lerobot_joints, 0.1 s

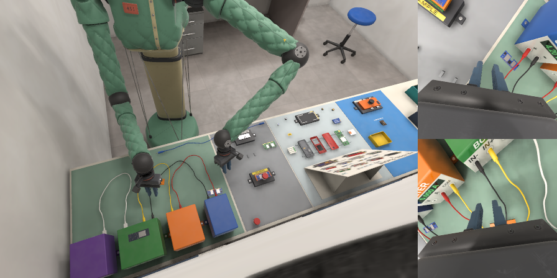R joints 24 -3 -24 85 1 -86 32, 849 29 925, 38 6 -92, -10 -99 -11, 22. L joints 61 60 -94 106 -139 63 -77, 733 400 925, 36 16 -92, 63 -77 11, 22. Torso joints 930. Base. Camera 1122 243 1949, -49 6 -87, 4 100 5
{"right_j1.pos": 24.0, "right_j2.pos": -3.4, "right_j3.pos": -24.0, "right_j4.pos": 85.2, "right_j5.pos": 0.8, "right_j6.pos": -86.0, "right_j7.pos": 32.1, "right_grip.pos": 20, "left_j1.pos": 61.1, "left_j2.pos": 60.0, "left_j3.pos": -93.5, "left_j4.pos": 105.5, "left_j5.pos": -139.1, "left_j6.pos": 63.0, "left_j7.pos": -77.3, "left_grip.pos": 20, "t1.pos": 930.0, "forward.pos": 0.0, "left.pos": 0.0, "turn_left.pos": 0.0}

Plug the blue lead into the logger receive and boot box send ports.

{"right_j1.pos": 20.3, "right_j2.pos": -4.8, "right_j3.pos": -23.5, "right_j4.pos": 89.5, "right_j5.pos": -3.9, "right_j6.pos": -88.0, "right_j7.pos": 39.3, "right_grip.pos": 20, "left_j1.pos": 59.6, "left_j2.pos": 64.5, "left_j3.pos": -94.2, "left_j4.pos": 109.6, "left_j5.pos": -141.3, "left_j6.pos": 63.7, "left_j7.pos": -68.8, "left_grip.pos": 20, "t1.pos": 929.3, "forward.pos": -0.1, "left.pos": 0.0, "turn_left.pos": 0.0}
